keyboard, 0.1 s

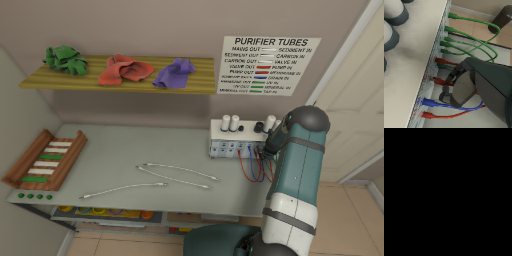R 390 867 573, -43 75 49, 77 60 -24, 3, tips 18 30 106, 19 54 108, 6 43 74. Base. Head 2 48. Camera 1794, 0 74 67, 100 0 0

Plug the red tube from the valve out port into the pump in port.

> d1 x3 thumb 0 7 -3 index 1 -6 -4 middle 0 0 -2
